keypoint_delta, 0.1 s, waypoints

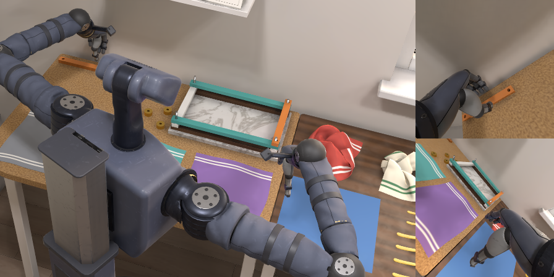R 309 1212 1144, 0 100 0, -4 0 100, 96, tips 15 -12 123, 21 106 124, 4 106 125, -13 107 122, -28 104 102. L -276 1282 1747, 0 100 0, -28 0 -96, 28, tips 15 -25 124, 21 -68 126, 4 -69 126, -13 -69 121, -28 -70 109. Base. Camera 2144, 5 69 72, 100 -8 0

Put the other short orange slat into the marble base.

R500500500498500499502500499 L471523517498500496501500504t499501500m500500500l500500500 B501500500
